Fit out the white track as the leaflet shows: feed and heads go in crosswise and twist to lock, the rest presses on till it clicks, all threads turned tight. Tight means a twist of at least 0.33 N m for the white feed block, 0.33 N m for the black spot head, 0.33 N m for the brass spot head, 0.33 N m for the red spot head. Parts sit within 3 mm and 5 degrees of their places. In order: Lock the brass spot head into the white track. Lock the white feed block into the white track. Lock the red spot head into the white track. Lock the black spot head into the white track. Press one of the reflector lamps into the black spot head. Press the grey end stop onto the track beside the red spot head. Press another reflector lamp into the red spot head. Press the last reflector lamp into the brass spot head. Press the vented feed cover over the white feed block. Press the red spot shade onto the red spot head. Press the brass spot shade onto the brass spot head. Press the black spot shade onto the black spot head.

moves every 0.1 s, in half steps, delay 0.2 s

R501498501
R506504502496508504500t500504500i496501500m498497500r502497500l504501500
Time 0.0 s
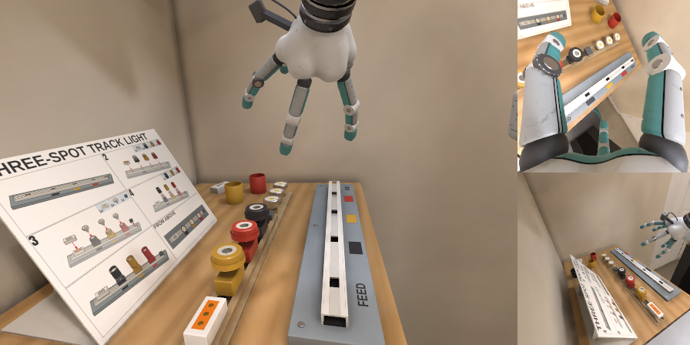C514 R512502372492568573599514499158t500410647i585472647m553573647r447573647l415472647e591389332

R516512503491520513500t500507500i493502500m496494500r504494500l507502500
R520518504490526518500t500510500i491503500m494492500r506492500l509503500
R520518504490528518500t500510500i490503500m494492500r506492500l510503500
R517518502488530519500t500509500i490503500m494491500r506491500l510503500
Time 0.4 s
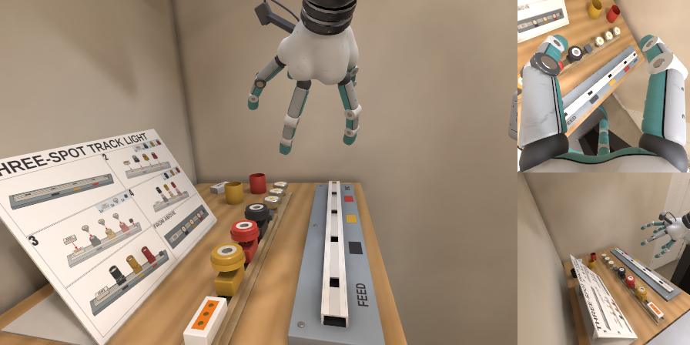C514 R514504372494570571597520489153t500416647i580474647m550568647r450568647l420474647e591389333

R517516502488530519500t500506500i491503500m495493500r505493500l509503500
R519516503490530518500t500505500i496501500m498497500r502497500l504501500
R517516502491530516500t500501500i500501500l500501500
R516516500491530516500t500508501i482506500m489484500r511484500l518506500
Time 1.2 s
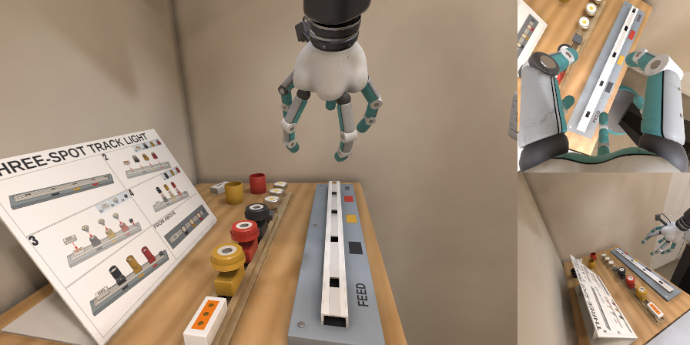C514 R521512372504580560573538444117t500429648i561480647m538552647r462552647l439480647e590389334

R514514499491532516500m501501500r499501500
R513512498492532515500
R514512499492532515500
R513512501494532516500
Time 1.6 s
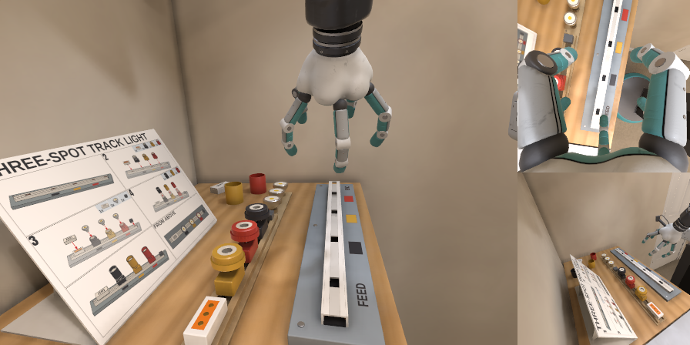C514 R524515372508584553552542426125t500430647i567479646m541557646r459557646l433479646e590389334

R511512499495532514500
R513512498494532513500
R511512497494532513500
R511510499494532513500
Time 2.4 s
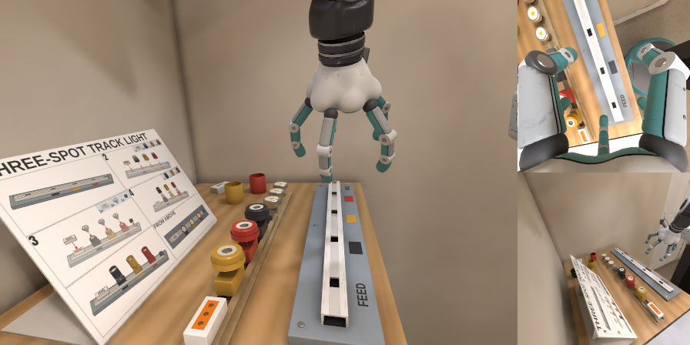C514 R528521370513591539500540408125t500430647i567479646m541557647r459557647l433479646e589389336

R508508499495532512500
R507508498495532512500
R507508498495534512500
R507508498495534512500
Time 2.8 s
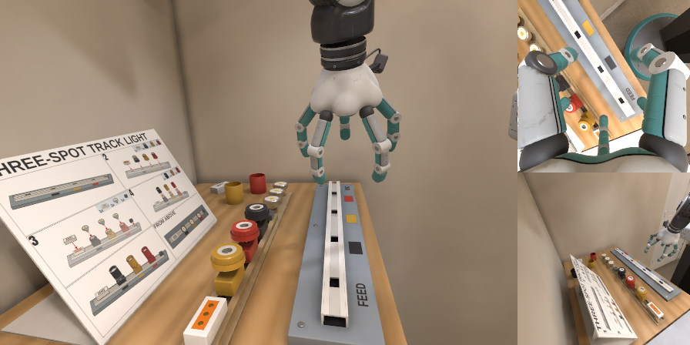C514 R530524369513593533473536411125t500430647i567479646m541557647r459557647l433479646e589389337

R507508498496534510500
R507508498496534510500
R506508500496534510500
R506506500496534510500
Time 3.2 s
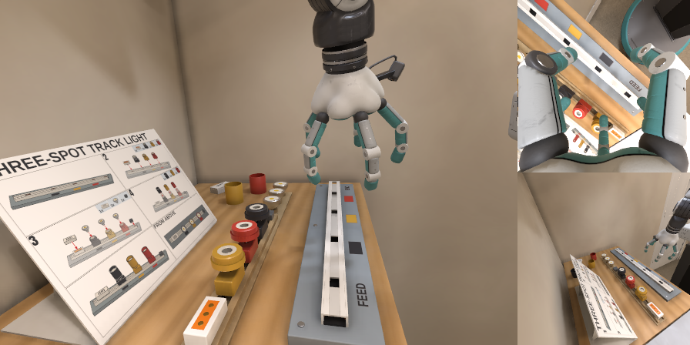C514 R531526368513595527448530420125t500430647i567479646m541557647r459557647l433479646e588389337

R504506498496534510500
R504506498495534509500
R506506500495534509500
R504506498496534510500
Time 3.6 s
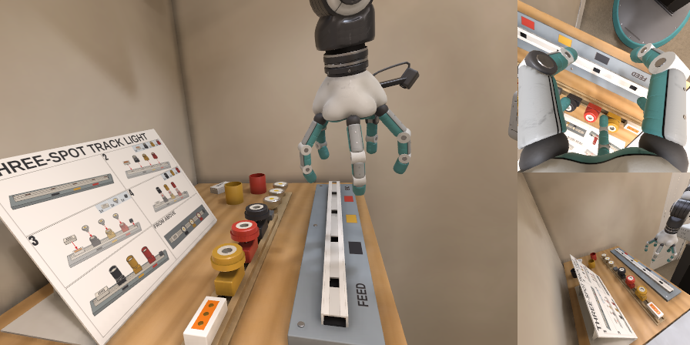C514 R531528367512597521426523436125t500430647i567479646m541557647r459557647l433479646e588390338

R504506498498534509500
R503504500496534507500
R501504501496534507500
R501504501496534507500
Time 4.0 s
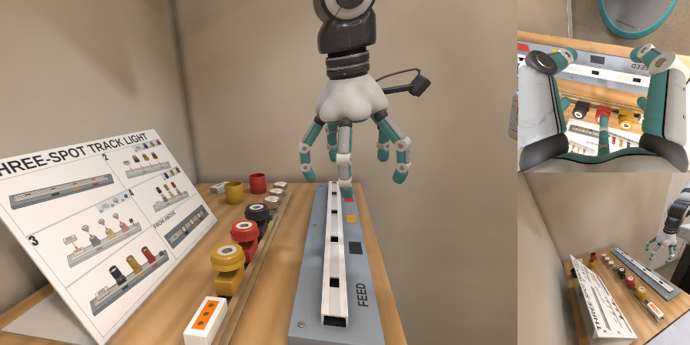C514 R532529367511598515411516458125t500430647i567479646m541557647r459557647l433479646e588390339

R503506500496536507500
R503504503496536507500
R501504501496534507500
R501504501496534507500
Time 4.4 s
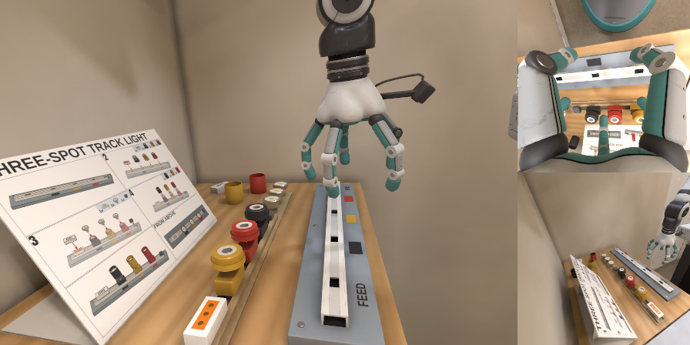C514 R532531367508599510402510483125t500430647i567479646m541557647r459557647l433479646e588390340

R501504501498534506500
R500502503498536506500
R500502503496536507500
R502502504496534507500
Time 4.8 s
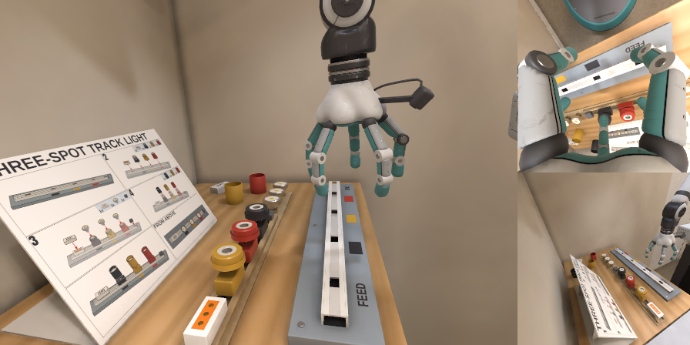C514 R531532367506600505401505510125t500430647i567479646m541557647r459557647l433479646e588390341

R499502504498534506500
R499502504496536504500
R499502504496536504500
R502502504497526503500
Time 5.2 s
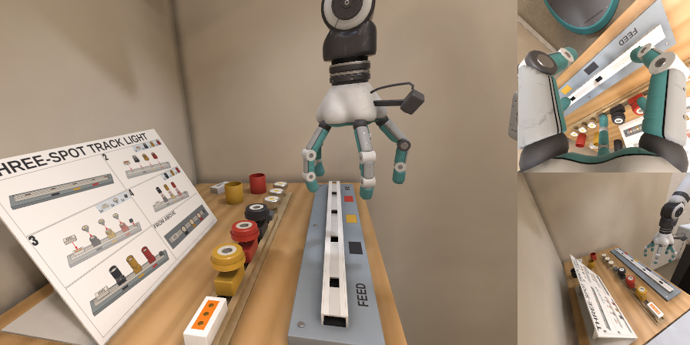C514 R531532367502600502407501537125t500430647i567479646m541557647r459557647l433479646e588390342

hold
hold
hold
hold
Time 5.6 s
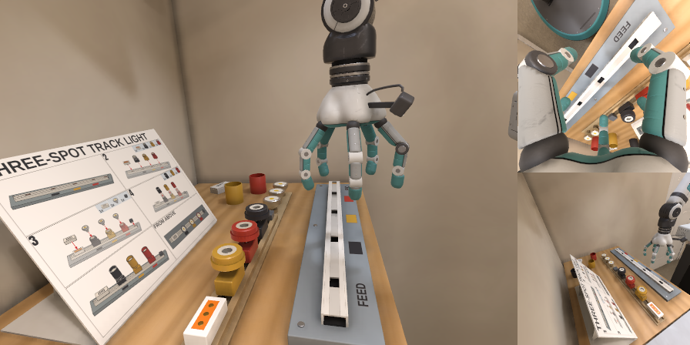C514 R530533368500600500413500550125t500430647i567479646m541557647r459557647l433479646e587390342

hold
hold
R504498501
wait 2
R500496500t500501500i499500500l501500500
R489486498t500505500i496501500m498497500r502497500l504501500
R473476495t500508500i492502500m496494500r504494500l508502500
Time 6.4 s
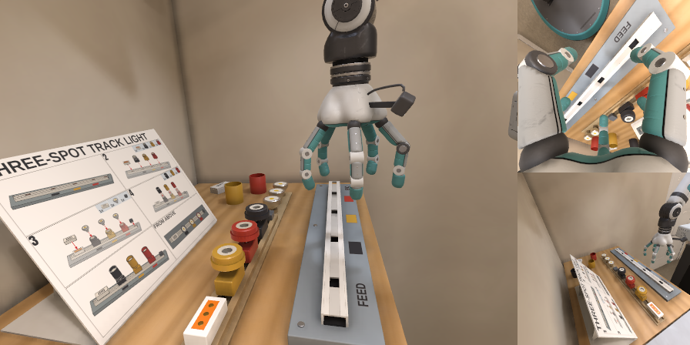C514 R531533368500600500413500550125t500430647i567479646m541557647r459557647l433479646e588390342

R448480489499502501500t500510500i490503500m494492500r506492500l510503500
R428490484t500508500i489504500m493491500r507491500l511504500
R415502481500504500500t500506500i489504500m493490500r507490500l511504500
R410510481t500504500i488504500m493490500r507490500l512504500
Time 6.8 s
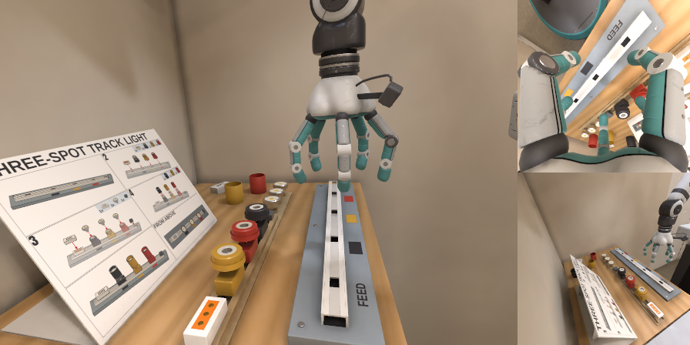C514 R524529366500600500414500551112t500437647i560480646m538552647r462552647l439480646e587390342

R412518481t500505500i489503500m493490500r507490500l511503500
R414526482499502501500t500506500i495501500m497496500r503496500l505501500
R417534482t500509500i496501500m497496500r503496500l504501500
R421540483500502503500t500505500
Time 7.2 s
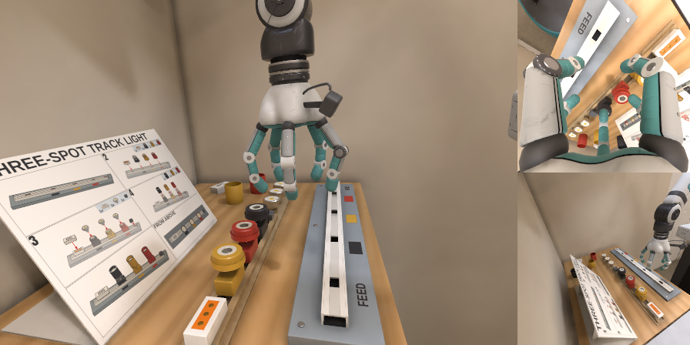C514 R504531362501600500415501552089t500444647i547485646m530541647r470541647l453485646e572395343

R428548484500502503500t500505500
R438554485i496501499m497496499r503496499l504501499
R453558490t500511497i485505496m491487496r509487496l515505496
R470558495t500502500i500500501m500499500r500499500l500500501
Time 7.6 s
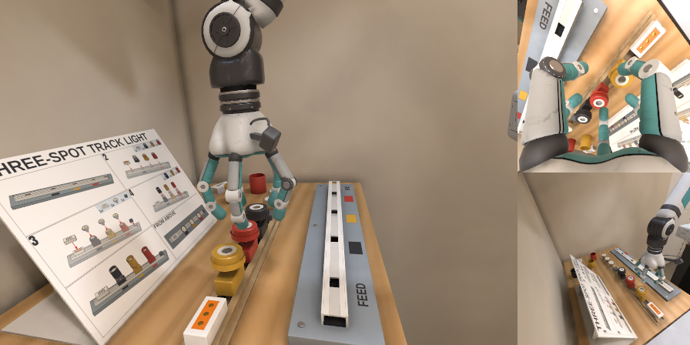C514 R486541358500600500416500554079t500451647i544486646m527538647r473538647l456486646e555405344

R489548498i503499501m502503501r498503501l497499501
R497534500501502501500
R501516501
R503502500499500501500
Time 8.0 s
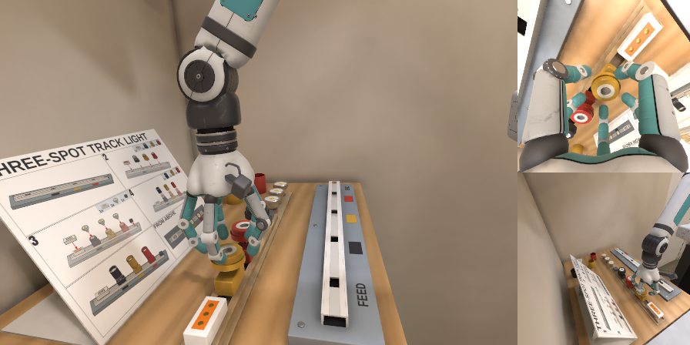C514 R478554356500600500416500554071t500455646i541487646m525535646r475535646l459487646e544415345

hold
hold
R500518503t500502500i499501500m499499500r501499500l501501500
R499536504t500503499i496501499m497496499r503496499l504501499
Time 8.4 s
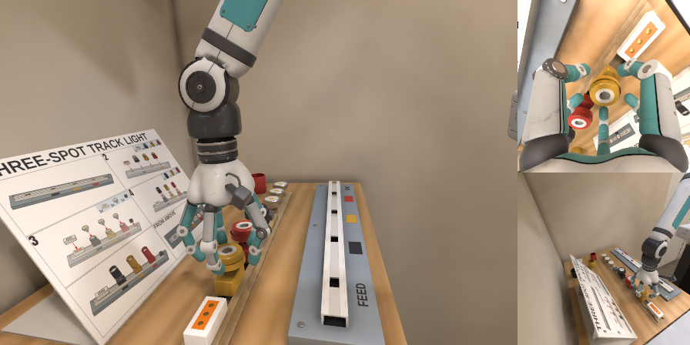C514 R478556356500600500416500554074t500455647i543486646m527537647r473537647l457486646e543415345

R500540503t500509498i489504497m493490497r507490497l511504497
R501534501t500502500i498501500m499498500r501498500l502501500
R501520501t500498501i502499501m502502501r499502501l498499501
R507512498r497506503
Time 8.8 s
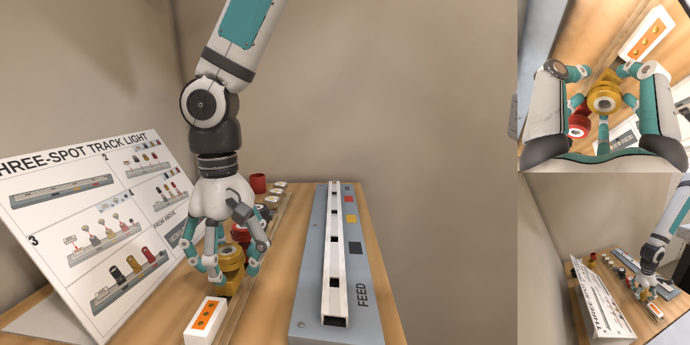C514 R477562356500600500416500554066t500458646i539487645m524533646r476533646l461487645e540419346

Rr497507504
Rr496508504
R506510500497500497500r496509504
R503504503r496510505
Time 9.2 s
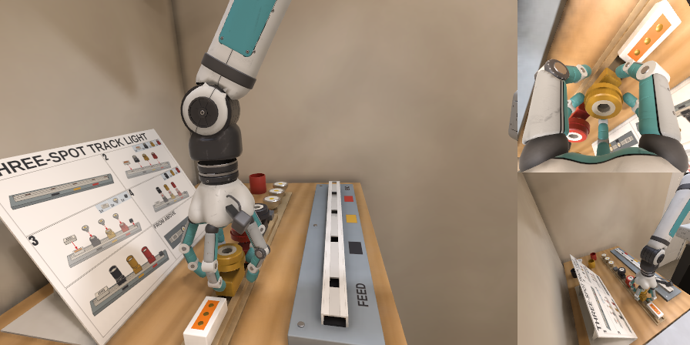C514 R477563356499600501416498554067t500457647i540487646m525534647r476531644l460487646e539420345

R502496507r495511505
R503492508r494511505
R503490508r495506502
R502482504r501497499
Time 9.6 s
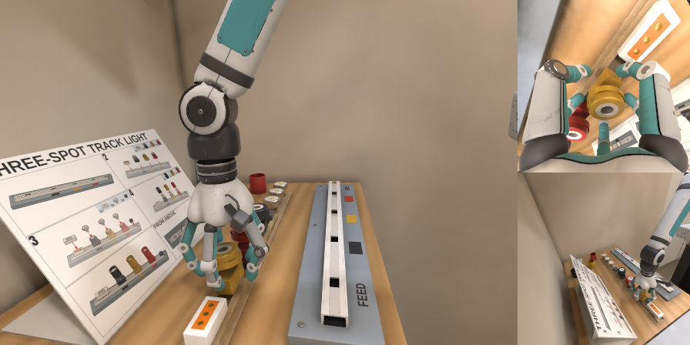C514 R477563357500600501416499554070t500456647i541487646m526535647r476535647l459486646e539420346

R501480501r503495498
R503486500r503495498
hold
hold
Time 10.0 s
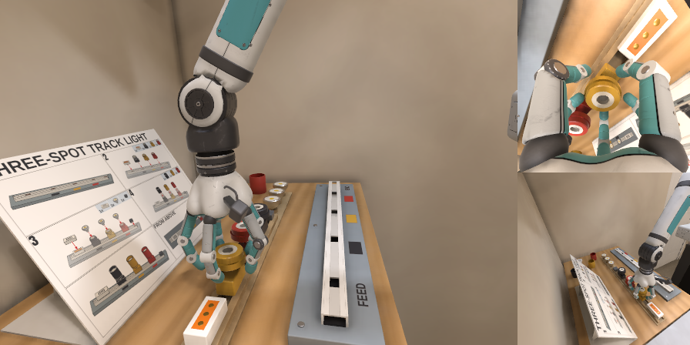C514 R477560358500600500416500554073t500456647i541486646m526535647r473538648l459486646e540419346

hold
Rt500504500i497501500m498497500r502497500l503501500
Rt500507500i494502500m496494500r504494500l506502500
Rt500510500i491503500m494492500r506492500l509503500
Rt500511500i489504500m493491500r506491500l511504500
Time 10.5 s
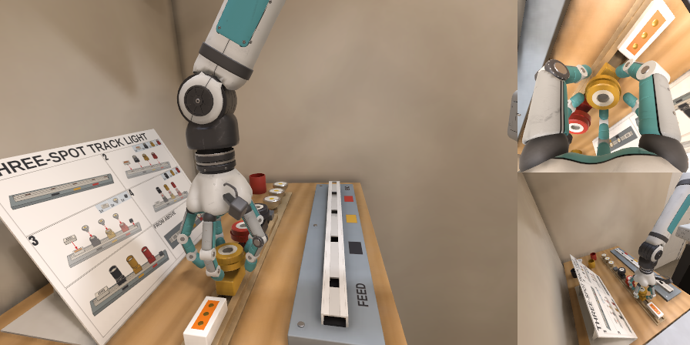C514 R477560358500600500416500554068t500458647i540487646m525534647r475534647l460487646e541418346

Rt500511500i489504500m493491500r507490500l511504500
Rt500504498i495502498m496495498r503495498l506502498
Rt500513493i484505491m489484490r511484490l518505491
Rt500521488i472509483m482475482r518475482l529509483
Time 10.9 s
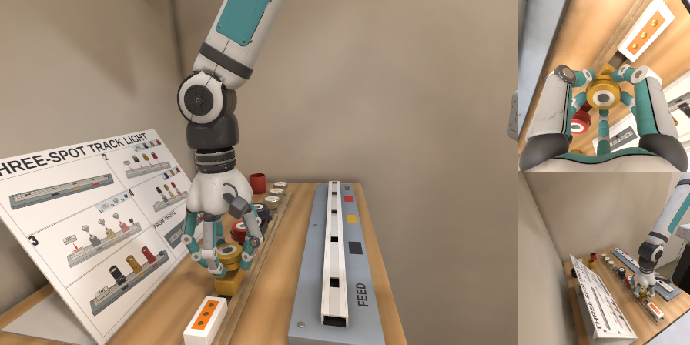C514 R477560358500600500416500554053t500466648i532490648m520528648r480529648l467489648e541418346

R501486501t500523488i471509483m481474482r519474482l530510482
R504462501i472509485m481476484r518475484l530510483
R510438506500494500500r517475484
R518418516500486500500
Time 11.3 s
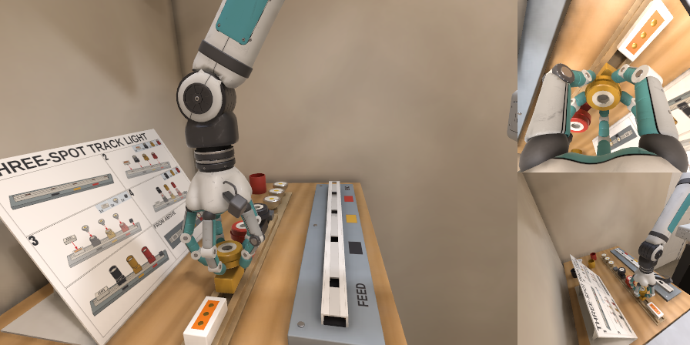C514 R477558358500600500416500554050t500467646i531490645m520526646r481528646l468489646e541418346

R527418527500478500500r517474484
R536436535500470500500
R541454539500464500500
R542464540500464500500
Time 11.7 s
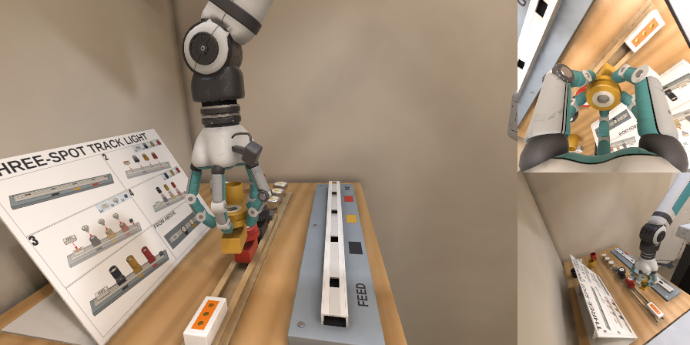C514 R481542362500600500410500543050t500467646i531490645m520526646r481528646l468489646e551409346

R544474541500464500500
R545482543500464500500
R547486544501464499500
R547490544501464499500
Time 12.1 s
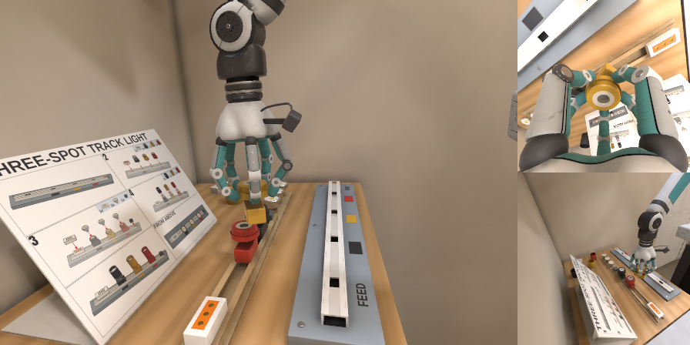C514 R490535371499600500401499516050t500467646i531490645m520526646r481528646l468489646e560402348

R548494542500464500500
R548496545500466500500
R550500547500466500500i472508485m480477484r516474484
R548504545500464500500
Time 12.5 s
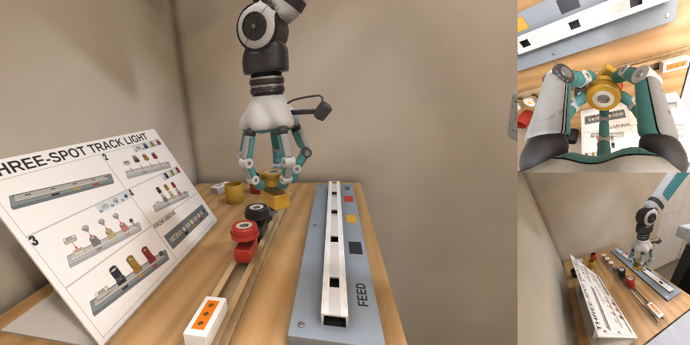C514 R500534381500600500401500488050t500467646i531490645m520526646r481528646l468489646e566400351

R548506545501464499500
R550508547501464499500
R550510547500464500500
R551512545500464500500
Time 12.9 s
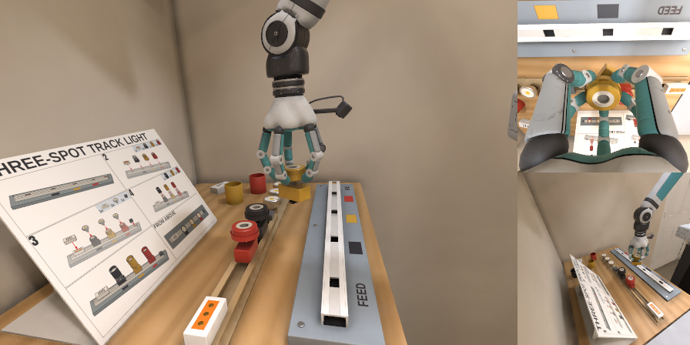C514 R510535391500600500408500462050t500467646i531490645m519526646r481527646l468489646e570398355

R551514545500464500500
R550516547500464500500
R550520547501464499500
R550524547503464500500
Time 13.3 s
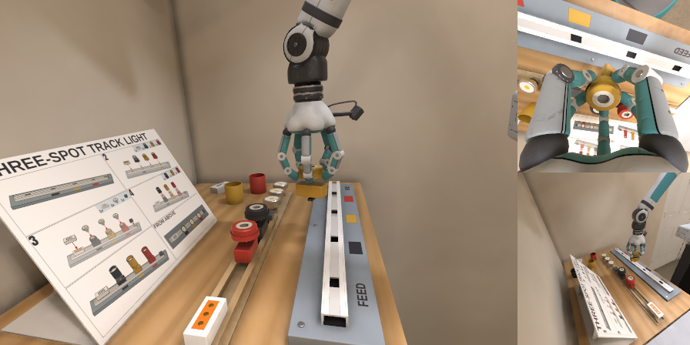C514 R521539401500600499422499438050t500467646i531490645m519526646r481527646l468489646e573399360

R548528545501466501500
R549532544500470500500
R540532536500480500500
R525532523
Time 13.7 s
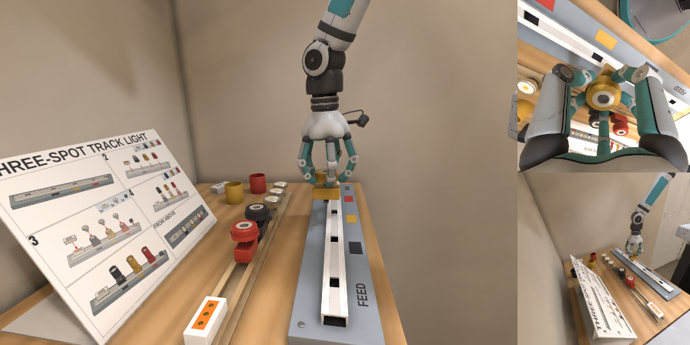C514 R532545411500600500441499419050t500467646i531490645m519526646r481527646l468489646e574401367

R512522511501498499500
R504508501
R501500499
hold
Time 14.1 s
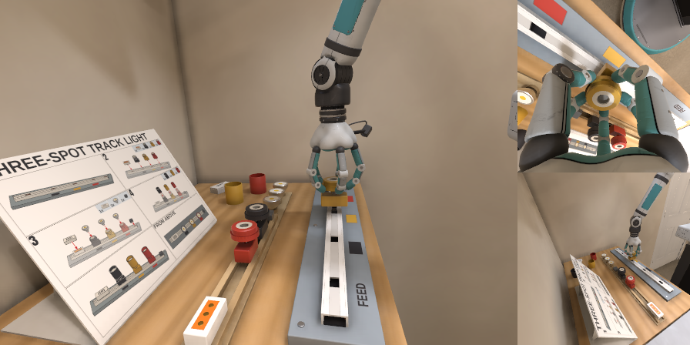C514 R536551416500600500446500416050t500467646i531490645m519526646r481527646l468489646e573404373

hold
R501506499
R501514499
R501518499i472507486r515473484l530510483
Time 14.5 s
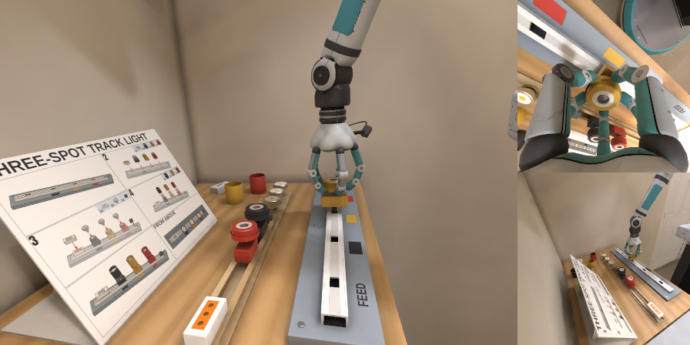C514 R536552416500600500446500416050t500467646i531490645m519526646r481527646l468489646e573404373

R501516499
R501510499
hold
hold
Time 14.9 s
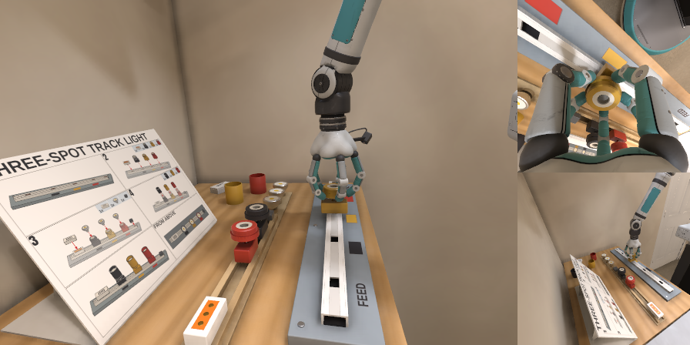C514 R536556416500600500446500416050t500467646i531490645m519526646r480527646l468489646e571406375

R501502501500534500500t500532482i460511474m474467472r524464472l541514471
R503502500500568500500t500537476i455513465m471462463r527460463l546516462
R503500500500588500500i454513464m470462462r527459462l547516461
R501500501500600500500t500537476
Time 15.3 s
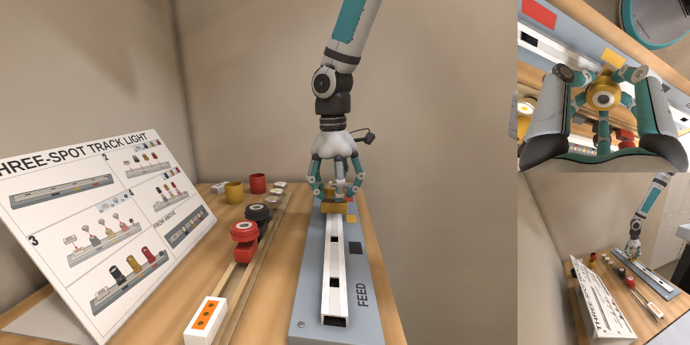C514 R536556416500600500432500427050t500467646i531490645m519526646r481527646l468489645e571406375

R501500501500606500500
R501500501500606500500
R501500501500602500500
R503500500501596501500
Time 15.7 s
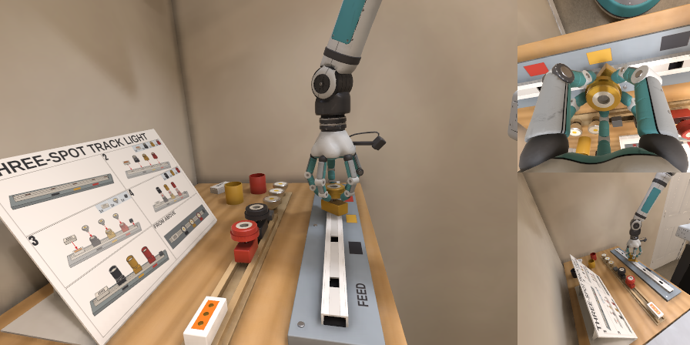C514 R536556416500600500400500493049t500468645i530490645m520526645r481527645l468490645e571406375

R503500500501584501500
R503500500499572501500
R503500500499554501500i455515465m468463463r525458462l547513461
R500498500500538500500m467464463l548511462
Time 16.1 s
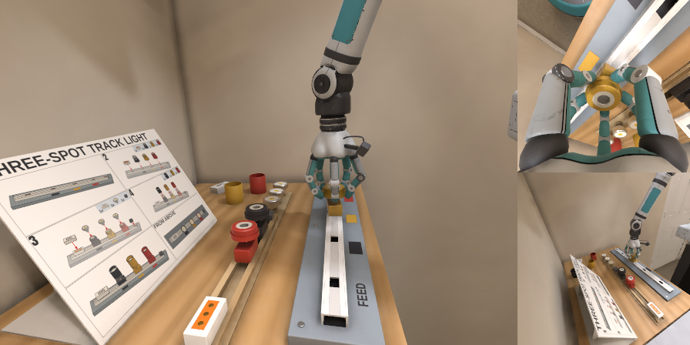C514 R536556416500600500418500557049t500468645i530489645m521525645r482528645l468491645e571406375

R500498500500522500500i457520465r521455463l549506462
Ri458522465m463468463r519454463l549503462
Ri459524465m461469463r517454463l549501462
hold
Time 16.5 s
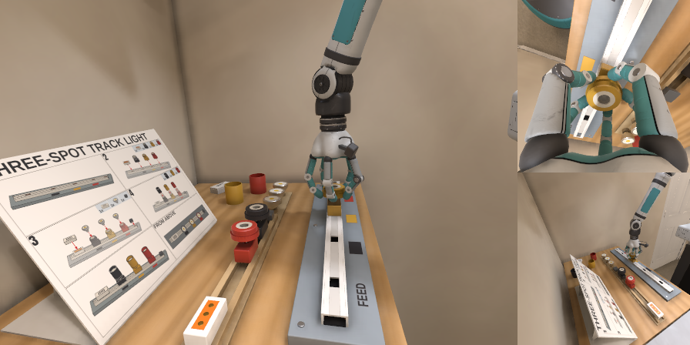C514 R536556416500600499433500574049t500468645i529484645m525522645r487530644l468496644e571407375

Ri459525465m460470463r516453463l550500461
R500498497503510500500
R500498497503514500500i460527465r516452463l550499461
R499498499500512500500m459471463l551498460
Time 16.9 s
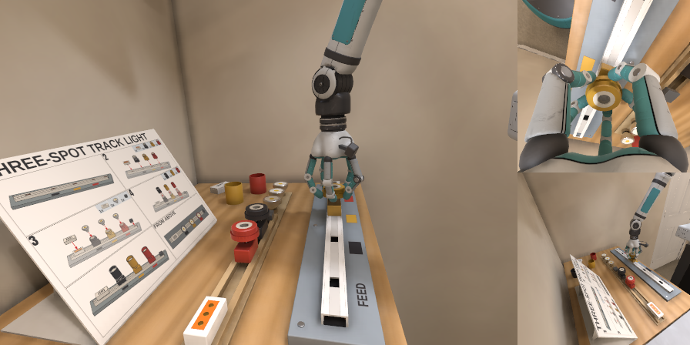C514 R536556416500600500432500574049t500468645i529484645m525522645r487530645l468495644e571407376

Ri461528465r515451462l551497460
hold
Ri461530465m458472463r514451462l551496460
R500498497501508501500t500529484i465524473m464473471r514457470l546499469
R501498499501500501500t500511496i487508495m488490495r506484494l516501494
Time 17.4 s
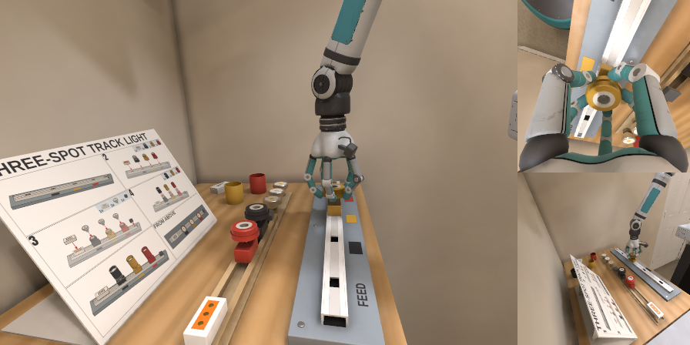C514 R536556416500600500433500575049t500468645i529484645m524522645r487530645l468495644e571407375

R501498499500494500500t500499500i500499500m500499500r501500500l500501500
R500498497500498500500m501500500r500501500l500501500
R501496499i500500499l500501500
R501476499t500500499m500500499
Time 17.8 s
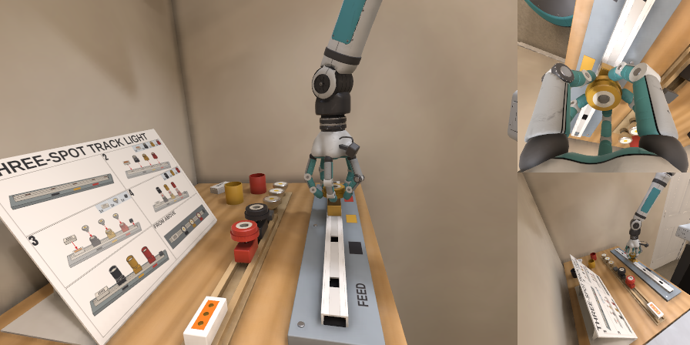C514 R536556416500600500430500571052t500466646i530484645m525523646r486531645l467493645e571406375

R498456496500500500500t500498499i502500499m501502499r499501499l499500499
R482444476500494500500t500493500i508500501m503508500r494504500l495497500
R465446453500490500500t500489501i513500502m503512501r490507501l490494501
R451462435500486500500t500487501i515500501m504514501r488508501l488492501
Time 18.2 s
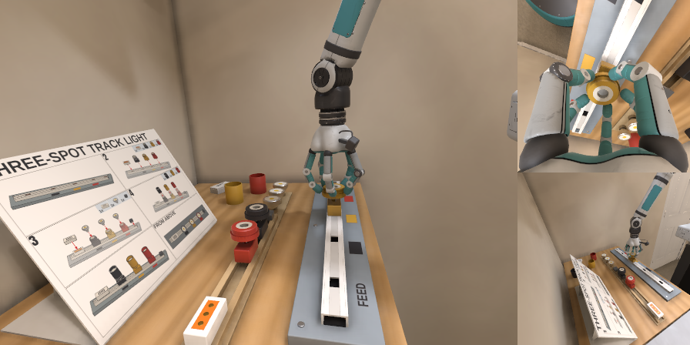C514 R535550415500600500430500571055t500464645i531484644m526524645r485532645l465494645e574402370

R443478425500484500500t500488501i513499501m504513501r489508501l488493501
R439488421500482500500r492506501
R439494421500482500500i505500500
R440498423499484501500l498498500
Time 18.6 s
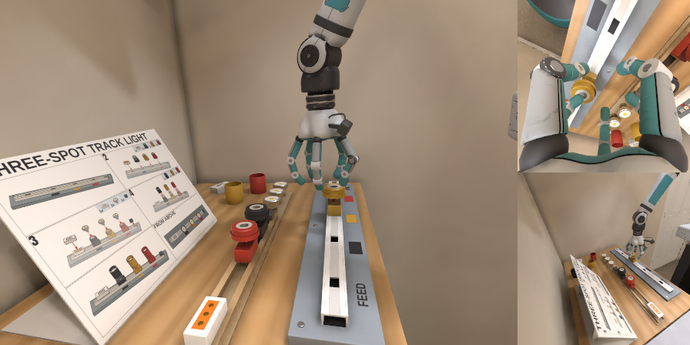C514 R525543402500600500423500564080t500451646i545484646m530538646r474539646l454487646e573399362

R440500423499484501500m500501500l499499500
R440502423499484501500i501500500
R440506423499486501500
R440508423499486501500
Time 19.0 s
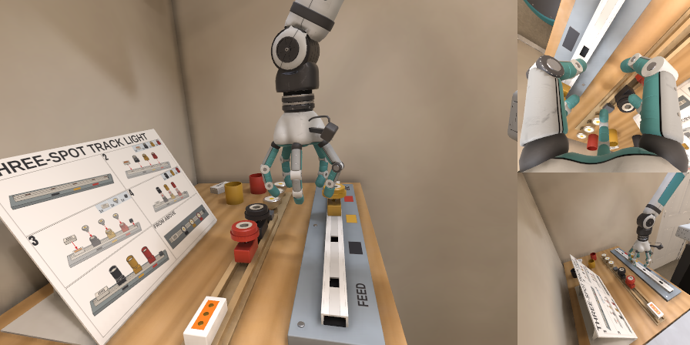C514 R511542385500600501416500554090t500447647i550484646m532542646r469543647l450484646e567400355

R439510424499484501500
R440514426499484501500
R442516424499486501500
R442518424499486501500
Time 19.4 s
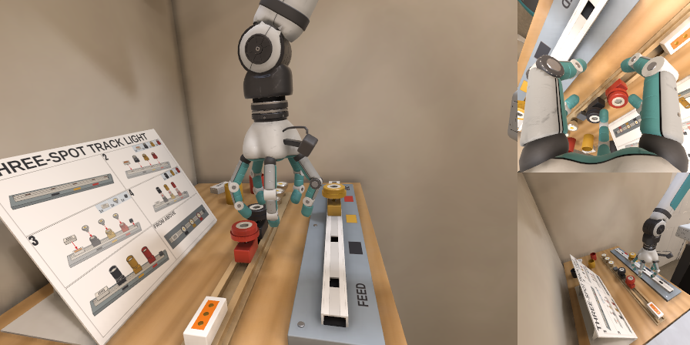C514 R497544367500600501410500544090t500447647i550483646m531542646r469543647l450484646e559403348

R443520425499486501500
R443524428500486500500
R445530430500486500500
R452536439499490501500
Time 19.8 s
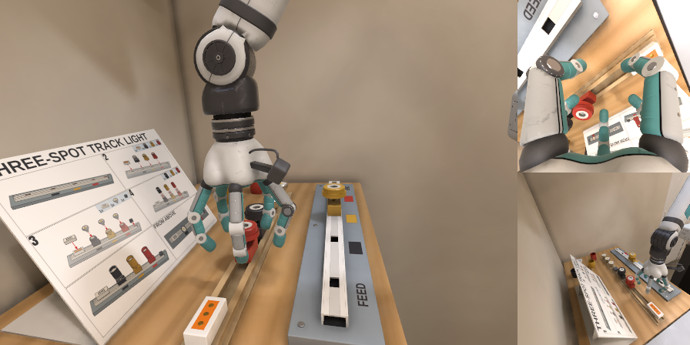C514 R483549350500600501406500534090t500447647i550483646m531542646r469543647l450484646e550409341

R462538453499494501500
R477536472
R492532488
R500516497
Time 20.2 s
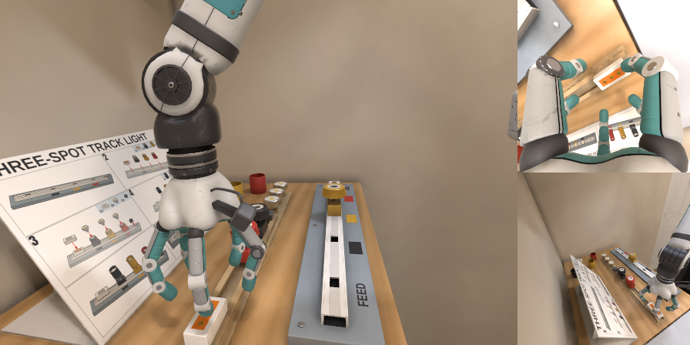C514 R472557337500600501403500526090t500447647i550483646m531542646r469543647l450484646e540418335

hold
R503498500
hold
R501500501t500502500i499501500m499499500r501498500l502500500
